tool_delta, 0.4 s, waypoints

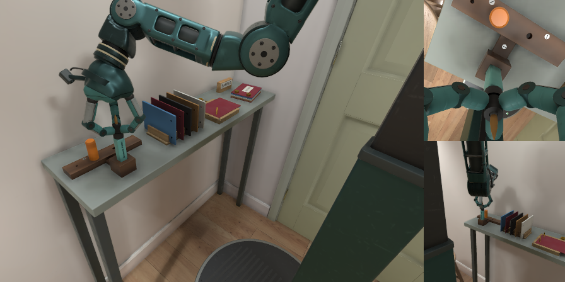R -194 298 460, 1 100 1, 62 -1 78, 13, tips 0 -16 136, 12 7 136, -13 8 136. Base. Camera 412, 4 55 83, 100 -8 0

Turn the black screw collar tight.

R500500501501500583504t500497501i502501501m498501501 B500500500
